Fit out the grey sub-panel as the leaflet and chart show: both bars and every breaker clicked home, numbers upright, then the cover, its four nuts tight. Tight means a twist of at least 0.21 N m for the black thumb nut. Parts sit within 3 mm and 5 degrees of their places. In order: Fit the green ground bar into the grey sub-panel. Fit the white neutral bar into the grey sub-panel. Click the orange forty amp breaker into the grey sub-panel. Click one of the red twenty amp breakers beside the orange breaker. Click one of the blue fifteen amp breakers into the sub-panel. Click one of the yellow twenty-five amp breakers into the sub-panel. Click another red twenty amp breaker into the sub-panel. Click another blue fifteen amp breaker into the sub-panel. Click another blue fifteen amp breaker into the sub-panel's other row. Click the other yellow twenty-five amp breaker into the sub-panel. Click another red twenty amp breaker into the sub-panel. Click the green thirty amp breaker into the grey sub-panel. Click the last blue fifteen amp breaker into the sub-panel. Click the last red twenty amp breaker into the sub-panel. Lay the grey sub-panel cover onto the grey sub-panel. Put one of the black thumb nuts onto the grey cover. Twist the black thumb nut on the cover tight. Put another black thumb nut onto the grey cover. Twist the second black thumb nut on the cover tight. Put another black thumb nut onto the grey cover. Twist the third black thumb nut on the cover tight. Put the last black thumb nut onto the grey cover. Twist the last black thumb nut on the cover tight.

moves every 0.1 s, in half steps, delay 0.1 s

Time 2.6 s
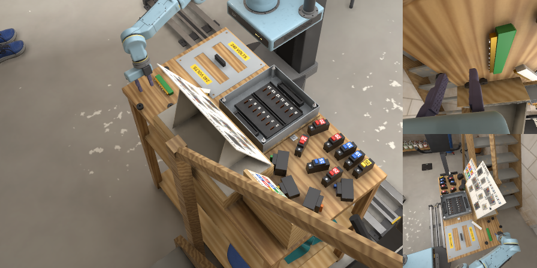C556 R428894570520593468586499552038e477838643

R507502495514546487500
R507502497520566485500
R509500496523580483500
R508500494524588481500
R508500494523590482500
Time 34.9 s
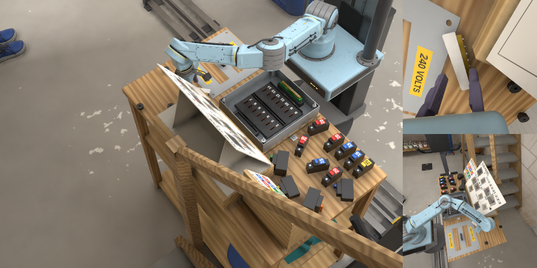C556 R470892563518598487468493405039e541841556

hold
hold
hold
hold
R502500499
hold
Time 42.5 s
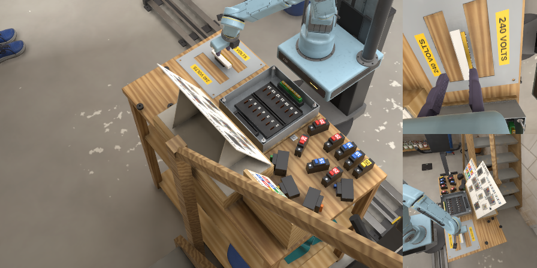C556 R505879600486598516583503556037e582787583

hold
hold
B500504500
B500514500
R499500498 B499528500
B499542500
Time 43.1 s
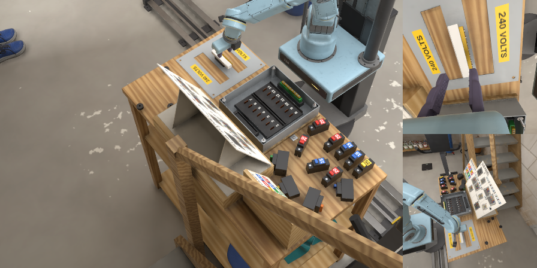C556 R507879597486598516583503556037e583787581

B500551500
B500555500
B500555500
B500551500
B500544500
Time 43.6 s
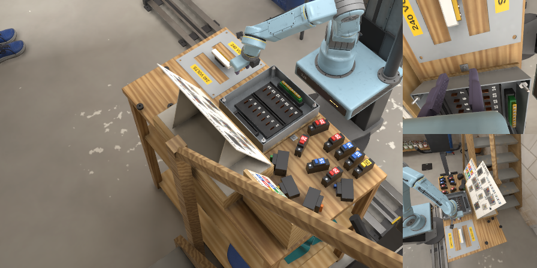C556 R523879573486598516583503556037e599787559

B500532499
B500518499
hold
hold
hold
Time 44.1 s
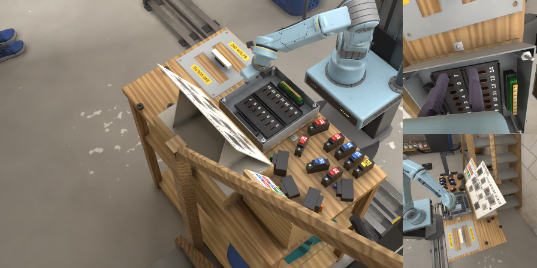C556 R530879563486598516583503556037e607787546

hold
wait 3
R500498500
R499496503498500501500
R497492503497498503500
R496490506
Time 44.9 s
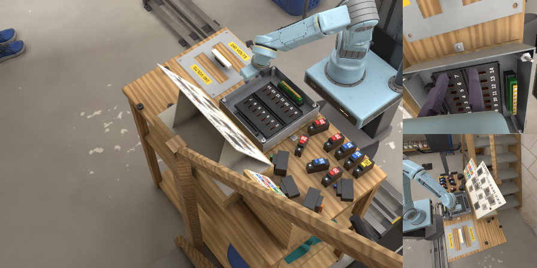C556 R530879564486598516583503556037e607787547

R496486506498496505500
R494484507496496506500
R495480509494496507500
R491478510494496507500
R492476512493496509500
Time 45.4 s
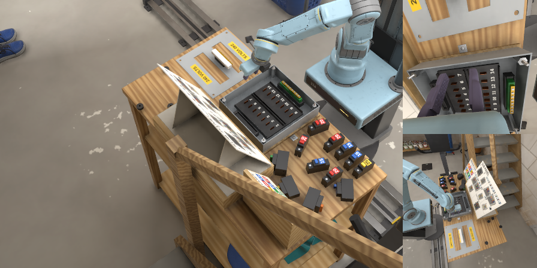C556 R529875566480597512580509559037e609784552

R491476515493494509500e510478548
R492474517493494509500e511478554
R489472520491494510500
R489472520490494513500
R491472524490494513500
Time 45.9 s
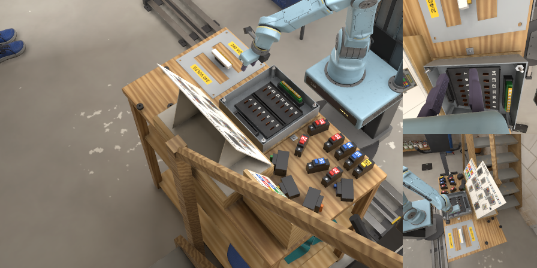C556 R526868570471596504576521562037e612778565

R490472526490494513500
R488474527490494513500
R487474530489494514500
R489476531487494515500
R488478532487494515500
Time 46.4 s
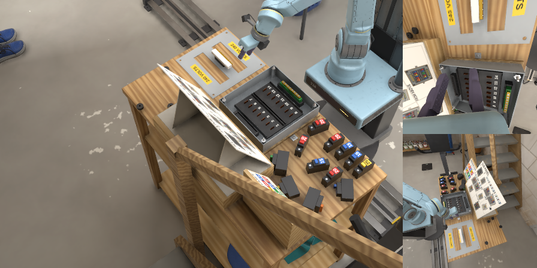C556 R523860577459591493569536563037e615774583

R486480532489494514500
R487484534489496516500
R489488535487496515500
R487490536485496515500e502510595
R487494534487496515500e500514594
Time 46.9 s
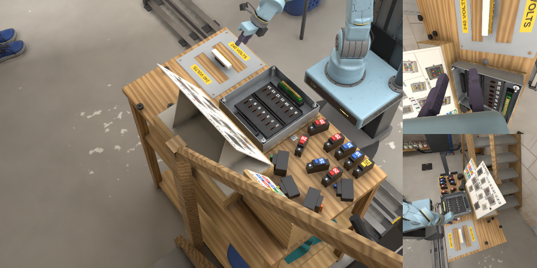C556 R520855587447583480559553561037e618774606

R487498536487496515500
R487502534486496513500
R486504532486498513500
R488508532486498513500
R488512532486498513500
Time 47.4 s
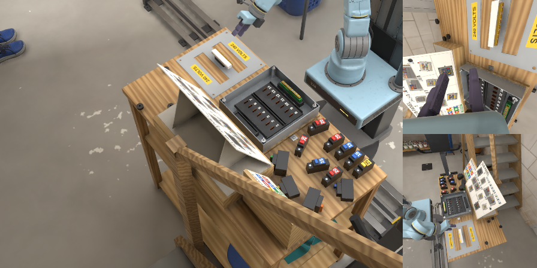C556 R516855596438571468549568555037e617779631

R487516530486498513500
R487518525486498513500
R488520523485500511500
R489524520487500510500
R489526516487500510500
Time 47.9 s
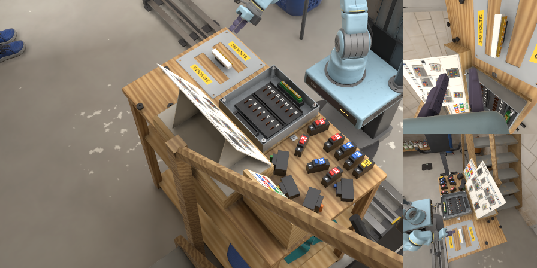C556 R513859603431559458540580545037e614791653

R491526515486500508500
R491528515486500508500
R491528510488500507500
R492528508490500507500
R493526505490500507500
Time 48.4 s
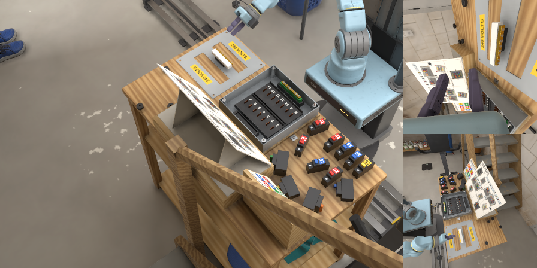C556 R510867607427547451533588535037e610806669

R495526502489500505500
R495526502489500505500
R496526500492502506500
R496524500493502503500
R497520497493500503500
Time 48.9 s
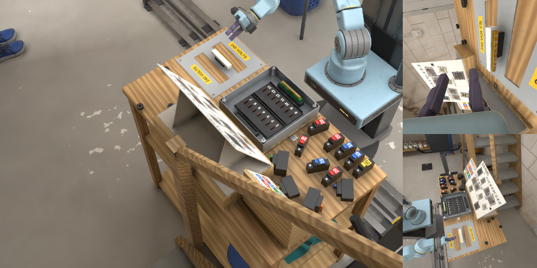C556 R508874608424538447528592526037e606819679

R497518499493500503500
R499518498495500502500
R499514498495500502500
R499512498495502502500
R499510498
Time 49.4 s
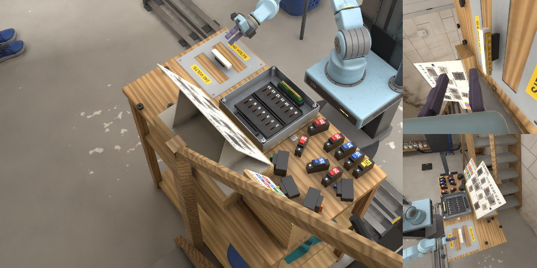C556 R508879607423533445526594520037e603829684

R499508498498500501500
R499506498
hold
hold
hold
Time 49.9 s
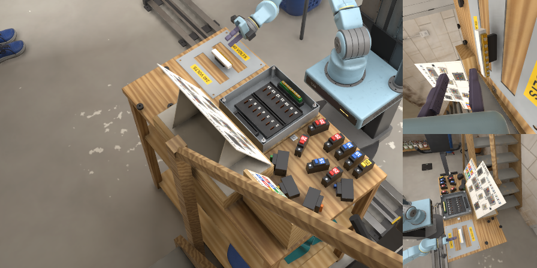C556 R507881607422531445525595518037e602832685

hold
hold
R499498503
hold
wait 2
R497512499
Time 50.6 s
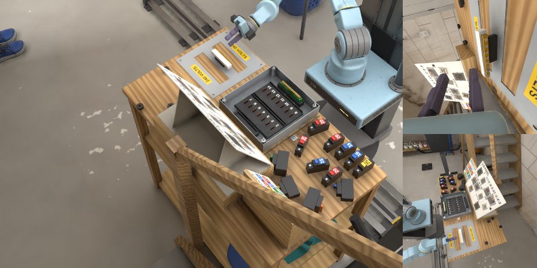C556 R507881607422531445525595518037e602832685

R494524496500500500487
R491530495
R491534495
R491532495
R493526494
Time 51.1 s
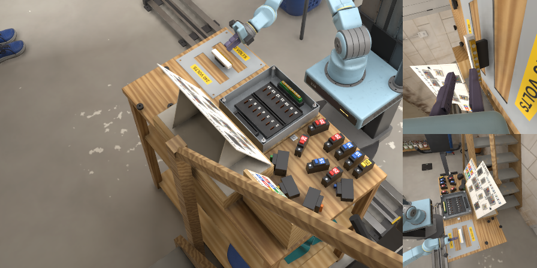C556 R505888606422531445525595518024e598837686

hold
R500504500
hold
hold
R499502498
R498504495498502501500
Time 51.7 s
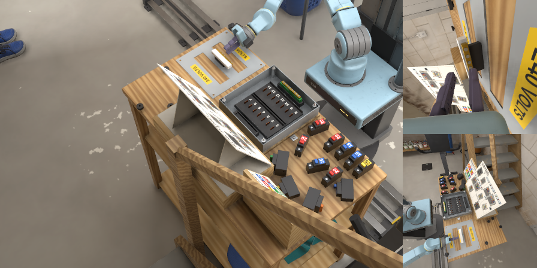C556 R505890606422531445525595518024e596840687

R496508491498504501500
R494510487500504500500
R492512486499504498500
R492512486
R491508489500502500500
